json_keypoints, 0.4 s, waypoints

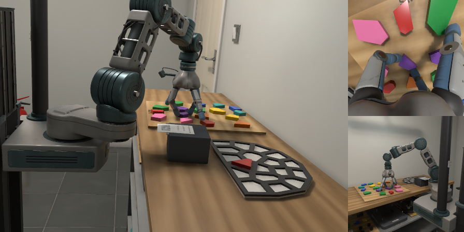R 449 215 35, 0 0 -100, 91 41 0, 38, tips 0 -27 158, 116 0 145, 0 30 157, -116 0 145. Base. Camera 187 -1038 359, 17 95 -26, 98 -15 9
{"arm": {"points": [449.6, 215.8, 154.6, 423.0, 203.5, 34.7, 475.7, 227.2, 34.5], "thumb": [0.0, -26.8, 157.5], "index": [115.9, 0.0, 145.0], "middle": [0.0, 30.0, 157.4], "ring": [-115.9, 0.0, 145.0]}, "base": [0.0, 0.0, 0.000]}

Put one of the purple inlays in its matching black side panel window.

{"arm": {"points": [482.6, 187.6, 195.3, 463.4, 177.8, 75.4, 501.6, 197.1, 75.3], "thumb": [0.0, -24.1, 156.6], "index": [117.3, 0.0, 143.7], "middle": [0.0, 25.5, 155.9], "ring": [-117.3, 0.0, 144.7]}, "base": [0.1, 0.0, 0.000]}
